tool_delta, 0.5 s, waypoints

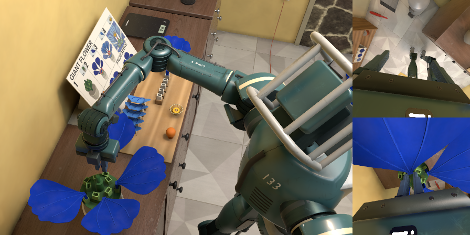R -171 994 614, 0 100 1, 98 0 -22, 11. L 13 944 220, 0 100 0, -21 0 98, 110. Base. Camera 1242, 4 78 63, 100 -5 0

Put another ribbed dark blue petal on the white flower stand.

R501501505501500500498 L500500500 B500500500
